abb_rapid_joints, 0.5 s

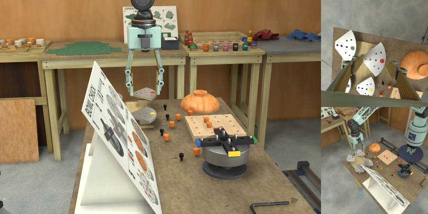R joints 8 55 61 0 63 79, 1021 -148 81, 1 0 -100, -100 -4 -1, 88. Torso joints 30. Base. Camera 1117 1251 507, -10 -94 -34, -99 11 -1
MoveAbsJ [8.5,55.4,61.4,0.0,62.9,79.4], vmax, fine, tool0;
g_MoveTo 88.0;
Set_torso [30.4];
Set_base [0.0,0.0,0.0];

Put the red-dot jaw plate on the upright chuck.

MoveAbsJ [2.1,49.6,72.1,-0.2,58.2,65.6], vmax, fine, tool0;
g_MoveTo 78.7;
Set_base [0.0,0.3,0.0];
